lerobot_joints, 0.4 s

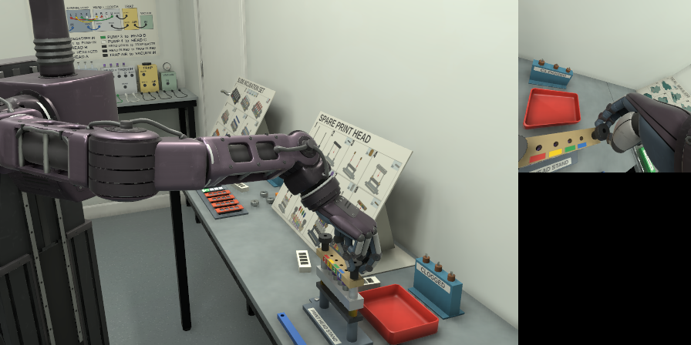R joints 91 14 -99 78 57 -66 73, 615 29 154, 1 1 -100, 100 4 1, 0, tips -5 38 99, 21 47 105, 5 53 106, -8 34 48, -18 35 43. Torso joints 716. Base. Camera 802 -676 559, -42 84 -33, 90 44 -3
{"j1.pos": 91.3, "j2.pos": 13.9, "j3.pos": -99.4, "j4.pos": 78.3, "j5.pos": 57.2, "j6.pos": -65.9, "j7.pos": 72.5, "grip.pos": 0, "thumb_x.pos": -4.8, "thumb_y.pos": 37.6, "thumb_z.pos": 98.7, "index_x.pos": 21.5, "index_y.pos": 46.7, "index_z.pos": 104.5, "middle_x.pos": 4.5, "middle_y.pos": 52.7, "middle_z.pos": 105.6, "ring_x.pos": -8.0, "ring_y.pos": 34.2, "ring_z.pos": 47.9, "little_x.pos": -18.1, "little_y.pos": 34.8, "little_z.pos": 43.4, "t1.pos": 716.3, "forward.pos": 0.0, "left.pos": 0.0, "turn_left.pos": 0.0}

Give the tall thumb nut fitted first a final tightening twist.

{"j1.pos": 91.5, "j2.pos": 13.7, "j3.pos": -99.3, "j4.pos": 77.9, "j5.pos": 57.7, "j6.pos": -66.3, "j7.pos": 72.0, "grip.pos": 36, "thumb_x.pos": 11.6, "thumb_y.pos": 16.8, "thumb_z.pos": 104.4, "index_x.pos": 19.7, "index_y.pos": 61.5, "index_z.pos": 105.6, "middle_x.pos": 5.4, "middle_y.pos": 61.4, "middle_z.pos": 105.5, "ring_x.pos": -8.0, "ring_y.pos": 33.3, "ring_z.pos": 53.0, "little_x.pos": -18.0, "little_y.pos": 33.7, "little_z.pos": 47.6, "t1.pos": 716.4, "forward.pos": 0.0, "left.pos": -0.1, "turn_left.pos": -0.1}
